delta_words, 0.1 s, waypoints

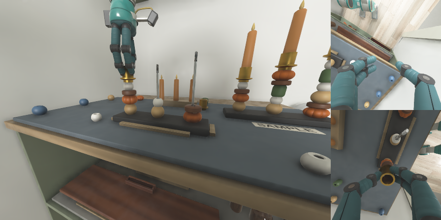R -100 -26 322, 1 100 1, 1 1 -100, 18, tips 0 -17 144, 12 16 146, -12 21 146. L -361 -57 195, 0 100 0, -99 0 -16, 42, tips 0 30 146, 12 -29 146, -12 -29 147. Base. Head -4 16. Camera 131, 0 27 96, 100 0 0

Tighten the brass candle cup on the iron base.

R left 1 near 2 cw 15 close 14t500530483i500478490m500473488 L right 0 tipaway 0 open 1t500500500i500500500m500500500 B500500500
